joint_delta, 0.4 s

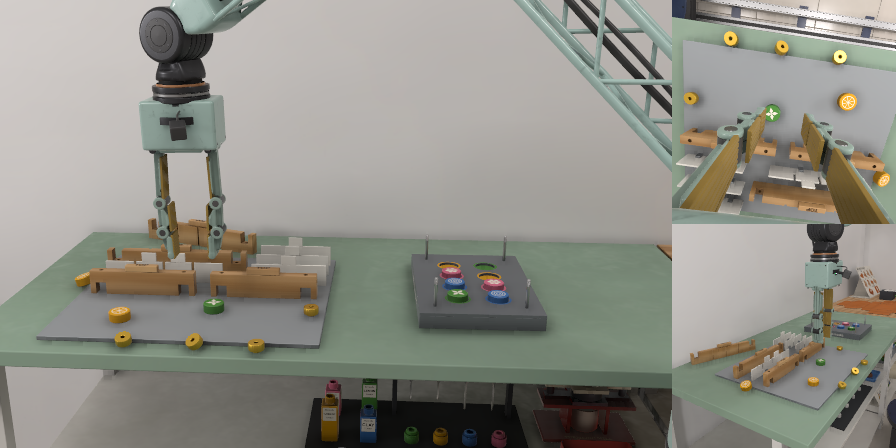R joints -14 40 83 0 58 67, 872 210 139, -2 -1 -100, 80 60 -2, 54. Torso joints 22. Base. Camera -81 958 530, 62 -73 -29, -76 -65 0

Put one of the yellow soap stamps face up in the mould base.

R467571372501546533500 B500500500
